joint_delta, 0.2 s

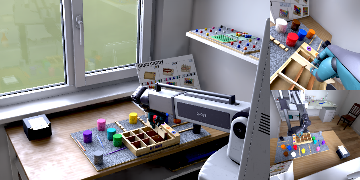R joints 7 77 140 -36 -82 104, 644 -179 89, 4 2 -100, -24 -97 -3, 0, tips 15 40 122, 23 52 120, 7 52 123, -8 28 64, -17 31 56. Torso joints 691. Base. Camera -386 1012 1000, 64 -65 -41, -70 -71 3

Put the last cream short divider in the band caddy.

R499501509493474492500t507542470i494480490m497477485r500500498l500500501 B500500500
